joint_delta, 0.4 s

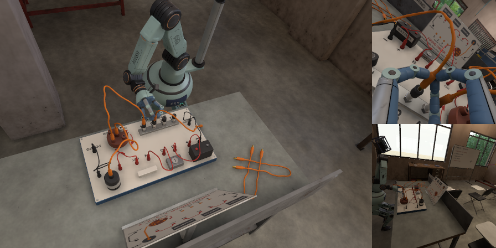R joints 70 15 142 104 85 -78, 323 -264 134, 98 9 -18, 12 -98 17, 11, tips 0 -18 133, 10 7 131, -9 7 131. Torso joints 128. Base. Camera 1004 -530 1047, -52 33 -79, 43 90 10

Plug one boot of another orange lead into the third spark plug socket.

R513486500479481515489t500510495i493495495m507494494 B500500500
